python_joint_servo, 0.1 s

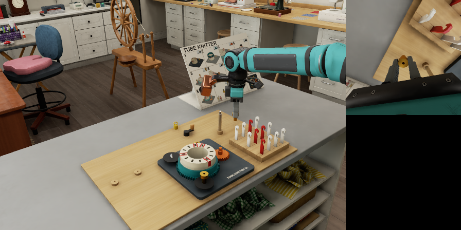R joints 5 2 101 0 77 -47, 672 -54 70, 0 0 -100, -66 75 0, 23. Camera -82 839 674, 71 -54 -46, -63 -78 -5
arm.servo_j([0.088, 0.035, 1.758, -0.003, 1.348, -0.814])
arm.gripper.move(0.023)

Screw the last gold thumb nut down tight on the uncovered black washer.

arm.servo_j([0.080, 0.026, 1.646, 0.005, 1.471, -1.217])
arm.gripper.move(0.017)
